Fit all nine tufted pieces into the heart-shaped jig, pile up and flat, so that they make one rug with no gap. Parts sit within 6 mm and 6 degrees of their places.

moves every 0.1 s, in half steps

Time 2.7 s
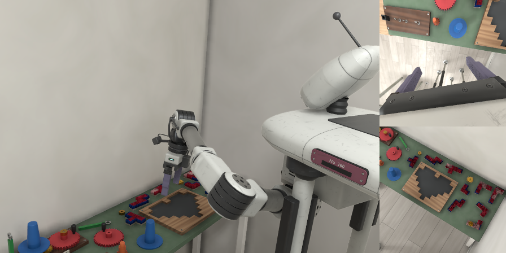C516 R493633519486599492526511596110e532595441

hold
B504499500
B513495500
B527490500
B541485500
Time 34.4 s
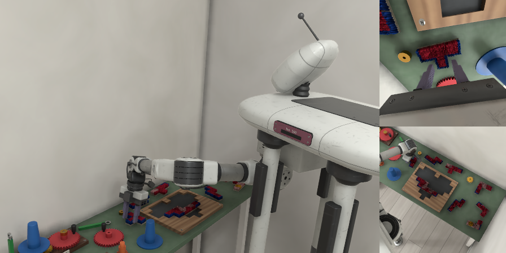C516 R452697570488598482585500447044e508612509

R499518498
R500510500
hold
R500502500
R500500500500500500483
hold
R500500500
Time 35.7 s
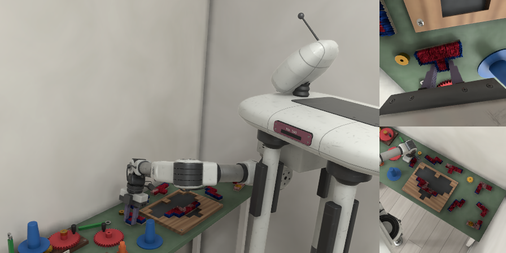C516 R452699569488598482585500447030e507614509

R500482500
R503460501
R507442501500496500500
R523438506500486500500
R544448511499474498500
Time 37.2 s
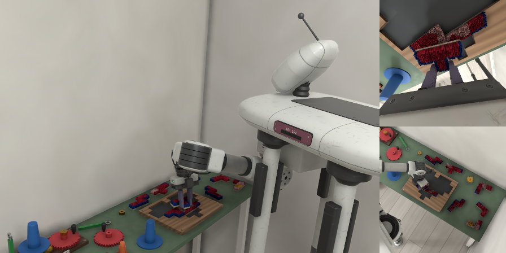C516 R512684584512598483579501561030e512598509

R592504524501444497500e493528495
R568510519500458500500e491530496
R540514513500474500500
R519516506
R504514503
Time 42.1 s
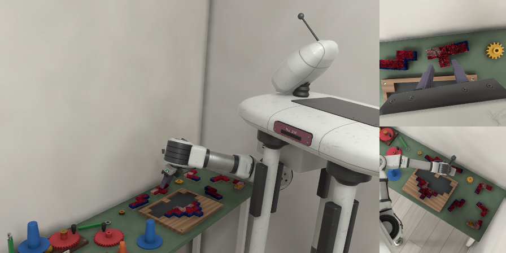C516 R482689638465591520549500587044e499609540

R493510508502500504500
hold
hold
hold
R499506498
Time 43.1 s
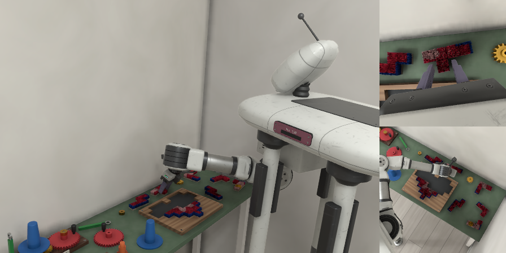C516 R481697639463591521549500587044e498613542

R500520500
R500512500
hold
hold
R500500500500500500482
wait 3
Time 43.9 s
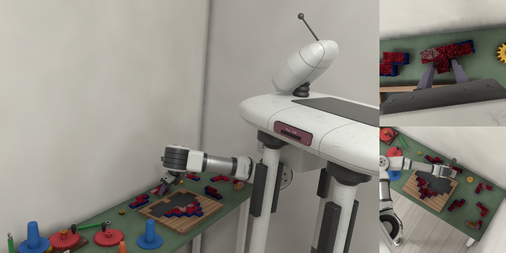C516 R481699639463591521549500587044e498615542

hold
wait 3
R500500500500500500495
hold
hold
R500494500
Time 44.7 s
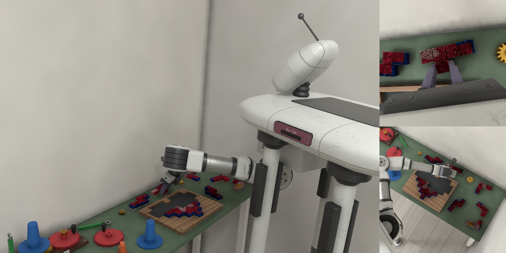C516 R481699639463591521549500587030e498615542

R500482500
R500458500
R500438500500504500500
R500436496500514500500
R499446489500524500500
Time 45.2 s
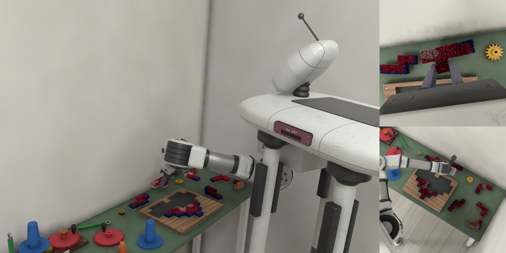C516 R481687639464591523554500584030e499608540

R501466481500542500500
R501484477500556500500
R501498472502566499500
R501502472502570499500
R502500470500574500500
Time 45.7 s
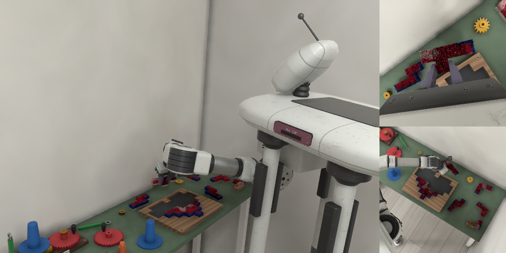C516 R482684632481590538589500546030e502608524

R502498470500574500500
R502500470500574500500
R500502470500572500500
R501500472500574500500
R503500471500574500500
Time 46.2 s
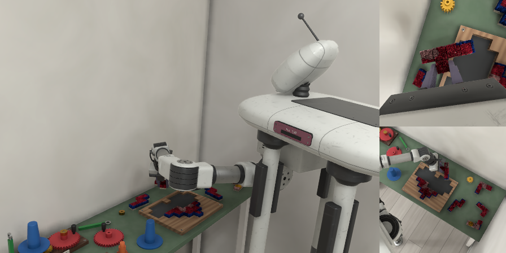C516 R482684625508591542599499483030e504618515

R502500470500574500500
R502502470500572500500
R503500471501572502500
R503500471501574502500
R502500470500574500500
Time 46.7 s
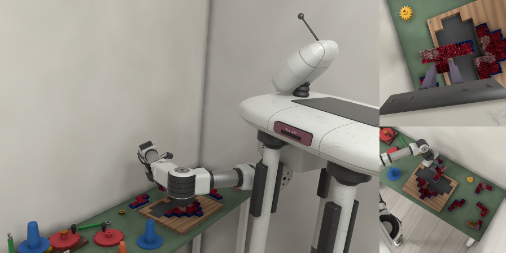C516 R483684617531590529569500428030e503626517

R502500470498572501500
R502502470498572501500
R502502470500574500500
R502502470500574500500
R502500470501572502500
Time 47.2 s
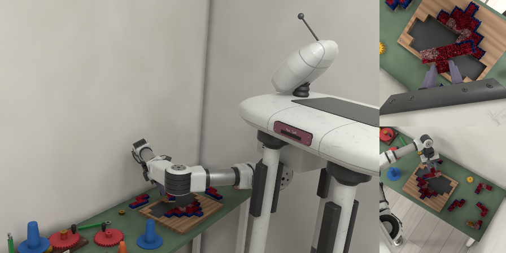C516 R483684609542591505512499401030e500627526

R502500470501572502500
R502500470500572500500e493486526
R500502470498570501500e495460525
R501500472499566503500e497458520
R501504477501556502500
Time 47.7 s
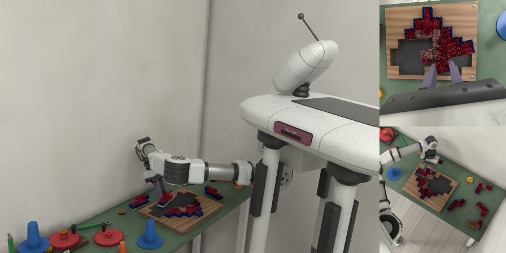C516 R484684602536591480453499412030e499621531

R502508483500542500500
R502514490500524500500
R500516496500512500500
R499514498
R500512500
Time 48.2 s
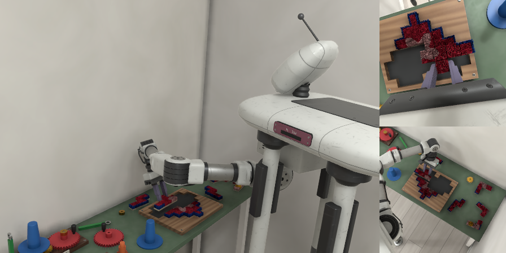C516 R484687600533591474440499420030e499622532

R500508500
hold
hold
R500504500
R501508502
R501516502
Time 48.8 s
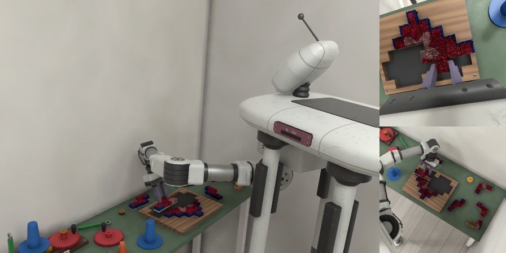C516 R484689600533591474440499420030e499623532

R500524500
R500530500
R500532500
R500528500
R500520500
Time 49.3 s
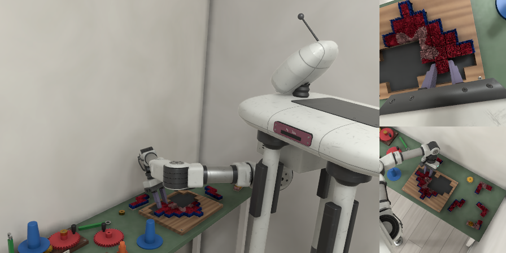C516 R484696600533591474440499420030e498626533

R501512497
R502506495
hold
hold
hold
R500500500500500500510
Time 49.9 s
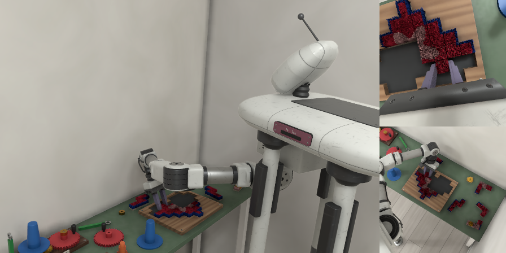C516 R484697599533591475440499420030e498627532

R500500500500500500506
hold
hold
hold
R500496500
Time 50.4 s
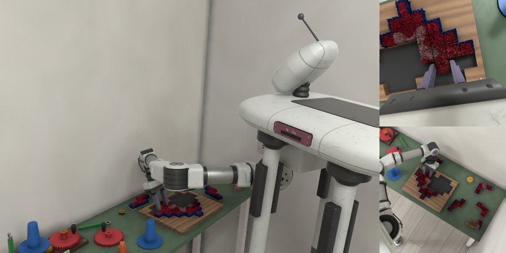C516 R484697599533591475440499420036e498627532

R500488500502500499500
R500472500
R497460499
R486460503504502507500
R472468508510504515540
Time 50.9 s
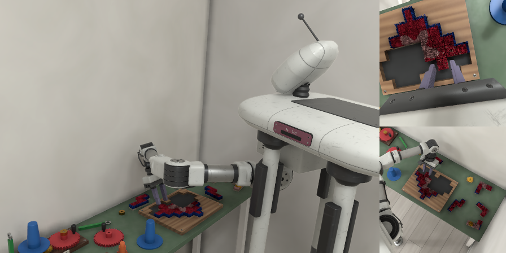C516 R482690600530592477439500421036e499624531

R449480515521506527540
R429492519531508538540
R413502523537510546540
R408506523540510547540
R421508521535510541540
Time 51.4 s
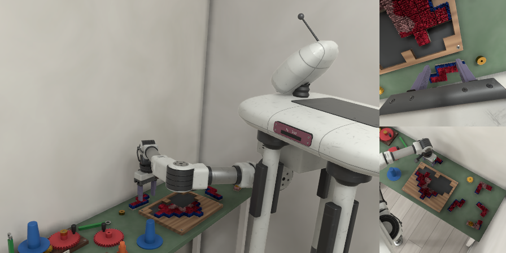C516 R463688605496600504433500426070e501622522

R440510515527508531540
R467512510516504519528
R485510506509502509500
R495508503
hold
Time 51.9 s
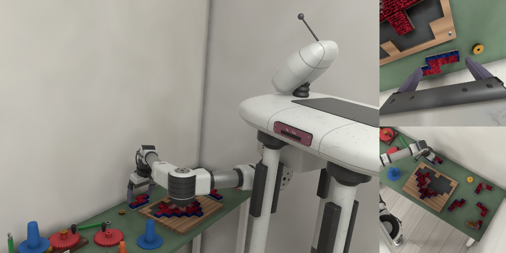C516 R457691607485598514431500428105e503626517

hold
hold
R502506499
R502514499
R500524500
R500528500
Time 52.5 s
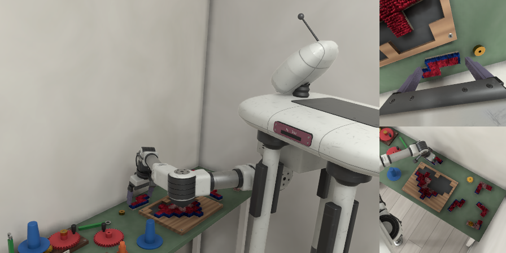C516 R457693606485598514431500428105e503627517

R500530500
R499528498
R500520500
R500512500
hold
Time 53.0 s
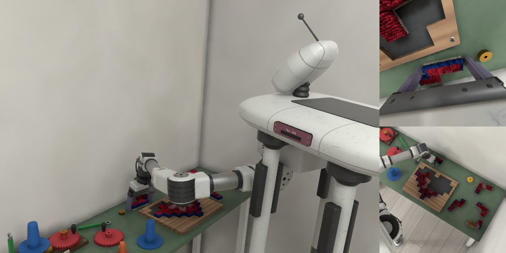C516 R457699606485598514431500428105e503630517

hold
R500500500500498500482
hold
hold
hold
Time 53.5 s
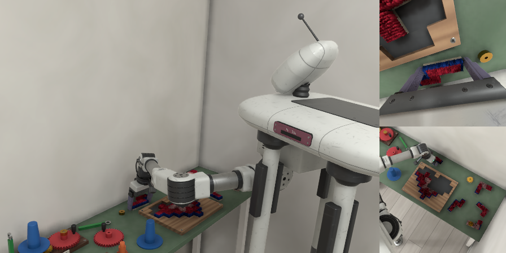C516 R457699606484598514431500427091e503630517

hold
hold
R500500500500500500495
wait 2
R500494500
R500484500
R500460500
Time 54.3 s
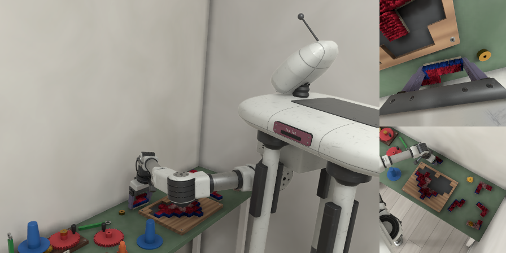C516 R457697606485598514431500427091e503630517

R502442499502496499500
R507438496500484500500
R515450494500468500500
R522470495500450500500
R528488492499436498500
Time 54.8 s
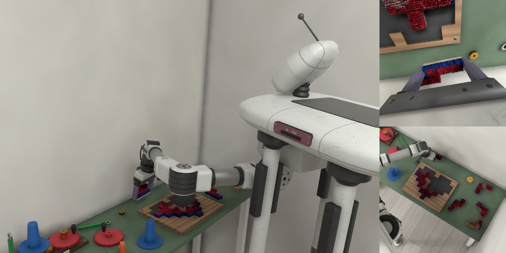C516 R460685605481598510453500412091e504622516

R529498491499428498500e498490505
R529500491500424500500e497492511
R529500494500422500500e494496514
R526500493499422498500
R524502494499424498500
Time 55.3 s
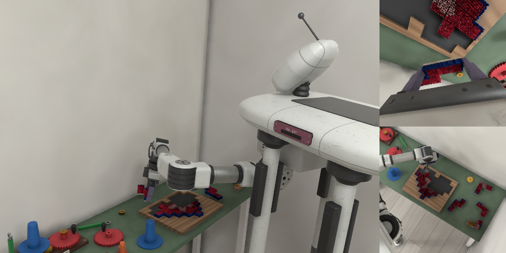C516 R467685603480598496518500402091e503620518

R524502494500424500500
R523500497500422500500
R521500498500422500500
R519500497500424500500
R517500498500424500500
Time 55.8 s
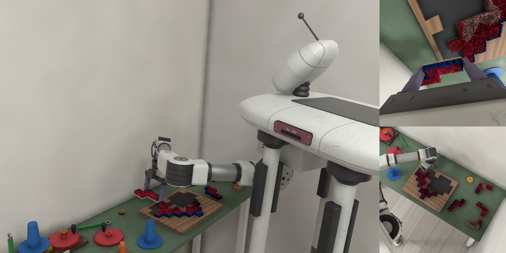C516 R473685602486598484576500434091e501619524

R515500499500422500500e494510519
R514500502500422500500e495512516
R513500500500422500500e496510513
R512498501500424500500e497506511
R510500502500424500500e497508508
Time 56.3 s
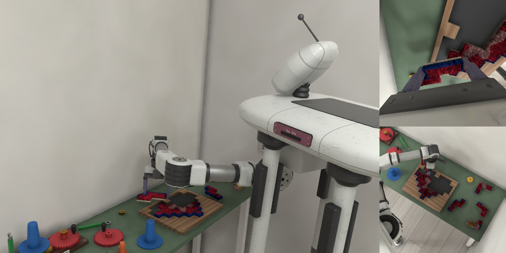C516 R476685603499598479600501497091e500621528

R508500503500424500500e497512504
R505500502500422500500
R504500503500422500500
R502504504500424500500
R501502506500430500500
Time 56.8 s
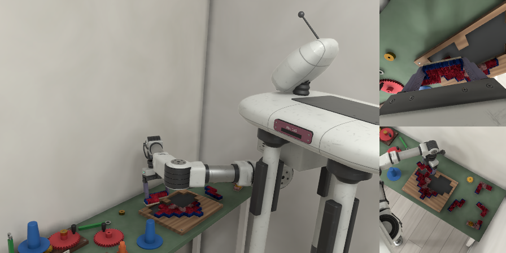C516 R477686603512598483580501560091e499623528

R500504504500442500500
R500508504500456500500
R499514503500472500500
R500518500
R500518500
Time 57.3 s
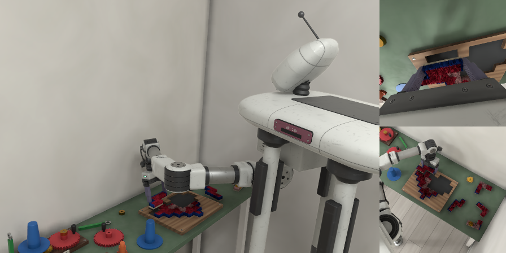C516 R477689604516598487560500580091e500626527

R500514500500500500500
R500508500
R500504500
hold
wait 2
R500502500
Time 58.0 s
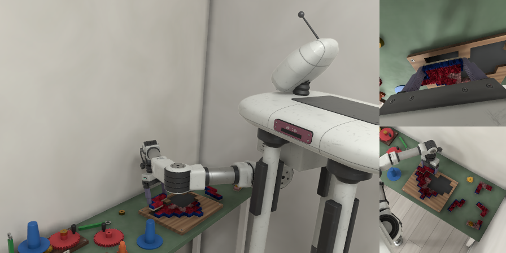C516 R477690604516598487560500580091e500627527

R501504502
R501510502
R500516500
R499520498
R500520500
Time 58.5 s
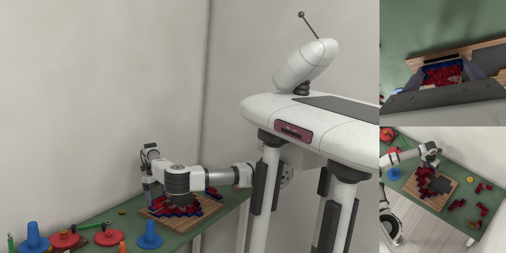C516 R477693604516598488560500580091e500628528

R500518500
R500516500498502501500
R498510501
R498506501
hold
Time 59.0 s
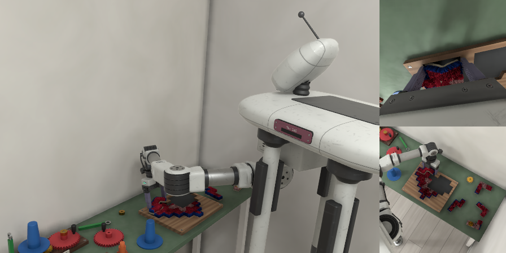C516 R477696604516598487561501579086e499629528

hold
hold
hold
R500500500500500500510
hold
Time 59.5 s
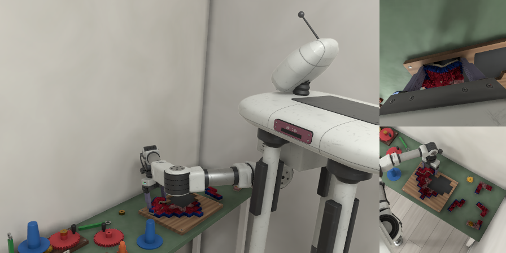C516 R477696604516598487561501579086e499629528

hold
hold
hold
hold
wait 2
R500494500502500499500
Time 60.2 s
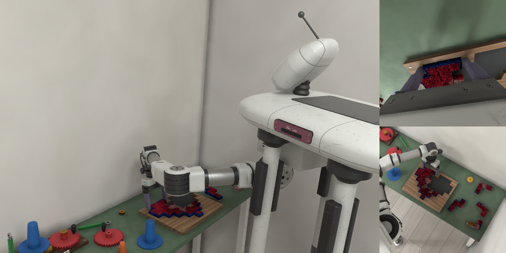C516 R477696604516598487561501579096e499629528

R500486500
R500470500
R500456500
R500448500
R500448500
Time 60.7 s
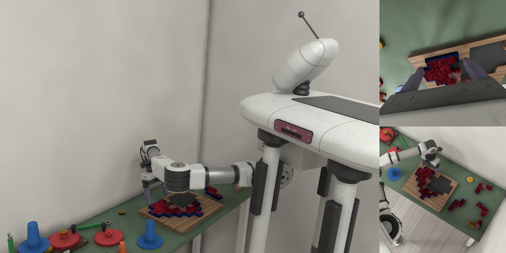C516 R477688604516598488561500579096e500625528

R500462500
R500476500
hold
hold
hold
B499498500
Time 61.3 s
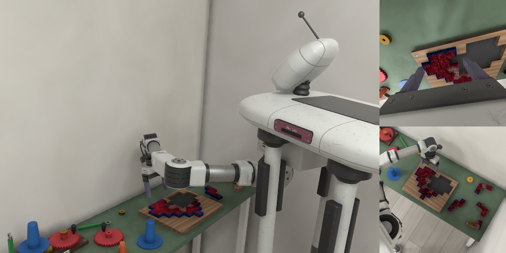C516 R477683604516598488561500579096e500622528

B495493500
B490485500
B485476500
B480469500
B476464500
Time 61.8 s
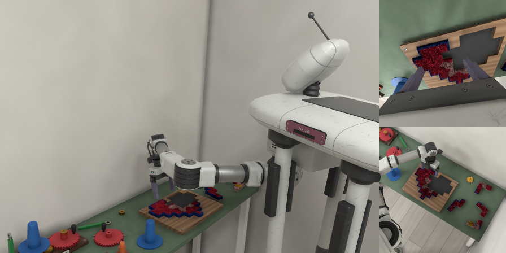C516 R487683604516598487561500579096e510622527

B474461500
B474459500
B474460500
B475462500
B478466500
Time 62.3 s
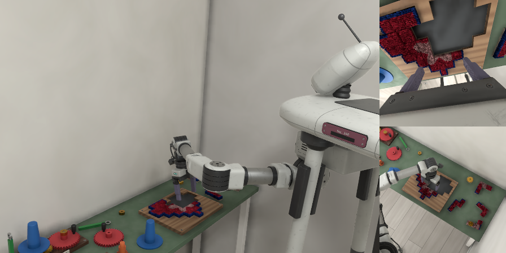C516 R511683602516598487561500579096e534622525

B482472500
B487480500
B492488500
hold
hold
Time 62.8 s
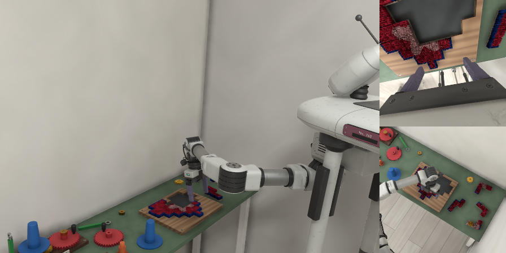C516 R523682601516598488561500579096e545622525

hold
hold
hold
hold
hold
R505500504501504502500
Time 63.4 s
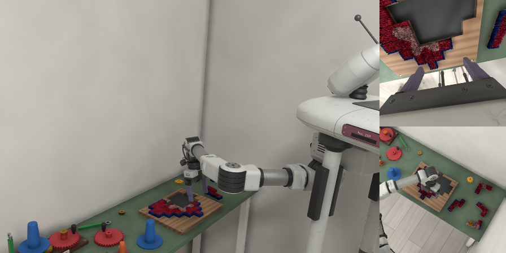C516 R522683601516598488561500579096e545622525

R511500512505508504460
R528500533510520511460
R544500554515534517460
R565500577523550522500
R577500591530558523460
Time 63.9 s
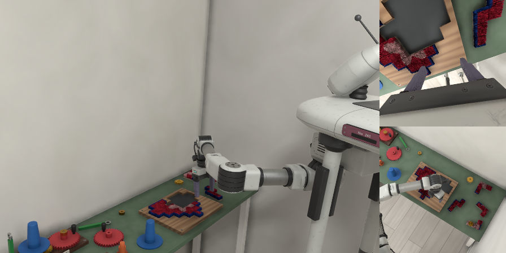C516 R531683612503600495577500563075e545622526

R586500600536562522468
R585500602541564517500
R585500602542564512500
R584500601543564509500e499554519
R585500602543564505500e499566521
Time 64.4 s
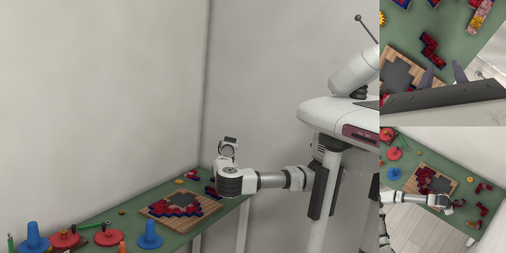C516 R553683637496595530599500512043e544630530

R585502602543564500500
R584508601542562494500
R579516594540560490500
R566524578532550488500
R548528558524536490500
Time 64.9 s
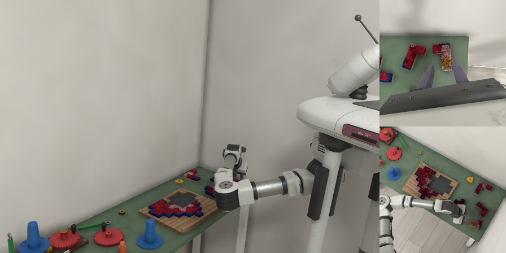C516 R573685661524579556592500461043e545648540

R527526535514522493500
R513520516507510496500
R502512504
R500506500
hold
